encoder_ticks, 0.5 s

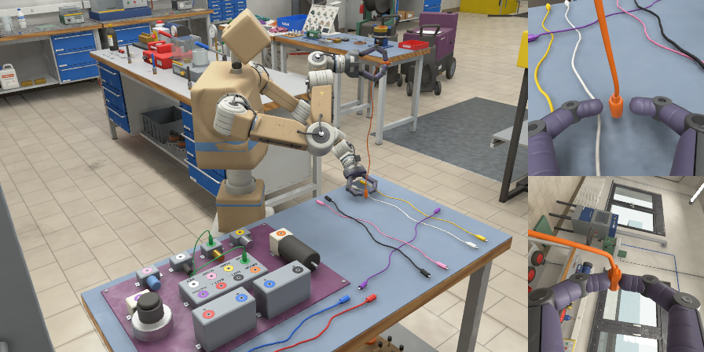R joints 75 9 -40 115 -16 -95 47, 544 -105 525, 100 6 0, -1 17 99, 7, tips 0 -13 131, 0 10 130. L joints 52 9 -77 60 -18 4 137, 502 -87 16, 35 -83 -44, -92 -38 -1, 26, tips 0 21 130, 0 -21 130. Torso joints 493. Base. Camera 272 -1722 906, -9 89 -44, 100 8 -4
2898,2152,1591,3360,1868,970,2579,7,0,-13,131,0,10,130,2643,2148,1167,2734,1838,2089,3603,26,0,21,130,0,-21,130,493,0,0,2048

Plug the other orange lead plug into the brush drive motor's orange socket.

2898,2151,1592,3360,1868,970,2578,0,0,10,112,0,-23,97,2643,2149,1167,2734,1836,2091,3604,18,0,18,130,0,-17,130,493,0,0,2048
